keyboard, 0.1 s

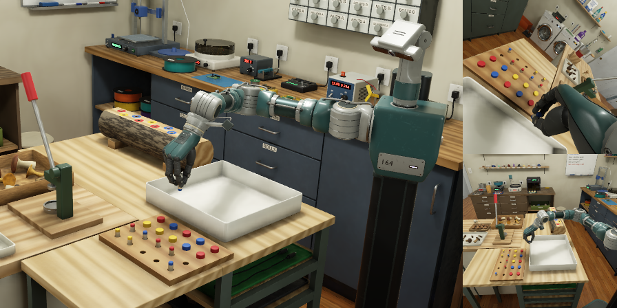R -98 682 1625, 0 100 1, -66 1 -75, 3, tips 15 37 124, 24 54 125, 6 56 125, -10 43 56, -22 42 51. Base. Camera 800, 2 34 94, 100 -6 0

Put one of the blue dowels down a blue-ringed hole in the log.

> a3 r4 w23 x3
